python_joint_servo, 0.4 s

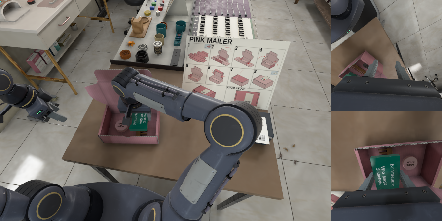R joints 0 32 50 100 -43 75 56, 403 -25 88, 10 2 -99, -13 99 0, 69. L joints -5 -15 0 113 -13 71 -31, 332 248 162, 23 -14 -96, 60 80 2, 50. Torso joints 411. Base. Camera 49 -205 677, 56 12 -82, 16 -99 -3
right.servo_j([0.005, 0.556, 0.870, 1.744, -0.746, 1.314, 0.976])
right.gripper.move(0.069)
left.servo_j([-0.089, -0.263, 0.006, 1.967, -0.231, 1.231, -0.534])
left.gripper.move(0.050)
torso.move(0.411)
base.move(0.000, 0.000, 0.000)

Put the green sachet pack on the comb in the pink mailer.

right.servo_j([0.014, 0.628, 0.818, 1.843, -0.839, 1.181, 1.050])
right.gripper.move(0.067)
left.servo_j([-0.090, -0.265, 0.006, 1.966, -0.231, 1.233, -0.533])
